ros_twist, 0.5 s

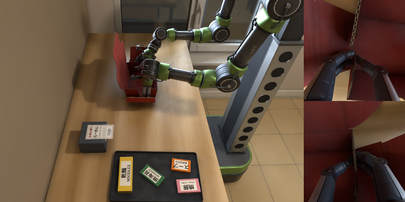R 580 -124 37, 63 0 -78, 1 -100 0, 0, tips 0 -5 143, 12 8 146, -12 9 147. L 531 98 33, 9 0 -100, 1 -100 0, 0, tips 0 6 144, 12 -7 146, -12 -9 146. Base. Camera 575 1018 928, -6 -69 -72, -100 5 3

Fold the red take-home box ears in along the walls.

right_twist: {linear: {x: -0.074, y: 0.021, z: 0.001}, angular: {x: 0.00, y: 0.00, z: -0.03}}
right_gripper: {position: 0.000}
right_thumb: {thumb_x: 0.000, thumb_y: 0.000, thumb_z: 0.000}
right_index: {index_x: 0.000, index_y: 0.000, index_z: 0.000}
right_middle: {middle_x: 0.000, middle_y: 0.000, middle_z: 0.000}
left_twist: {linear: {x: -0.070, y: 0.023, z: 0.000}, angular: {x: 0.01, y: 0.01, z: -0.03}}
left_gripper: {position: 0.000}
left_thumb: {thumb_x: 0.000, thumb_y: 0.000, thumb_z: 0.000}
left_index: {index_x: 0.000, index_y: 0.000, index_z: 0.000}
left_middle: {middle_x: 0.000, middle_y: 0.000, middle_z: 0.000}
cmd_vel: {linear: {x: 0.000, y: 0.000}, angular: {z: 0.000}}
